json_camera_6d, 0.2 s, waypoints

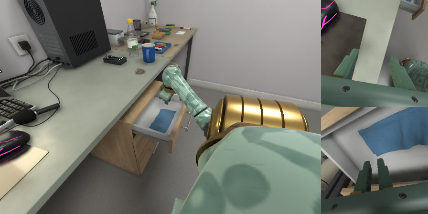R 40 -34 771, -4 48 88, -57 71 -42, 13. L -314 143 225, 16 25 96, 96 17 -21, 60. Camera 1091, 0 -76 -65
{"right": {"position": [0.040, -0.034, 0.771], "rotation": [0.824, 0.512, -0.243, -0.565, 0.712, -0.417], "gripper": 0.013}, "left": {"position": [-0.314, 0.143, 0.225], "rotation": [0.218, -0.953, 0.211, 0.963, 0.175, -0.207], "gripper": 0.060}}

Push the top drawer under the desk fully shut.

{"right": {"position": [0.053, -0.032, 0.735], "rotation": [0.972, 0.166, -0.166, -0.228, 0.832, -0.505], "gripper": 0.013}, "left": {"position": [-0.315, 0.143, 0.225], "rotation": [0.218, -0.953, 0.211, 0.963, 0.175, -0.207], "gripper": 0.060}}
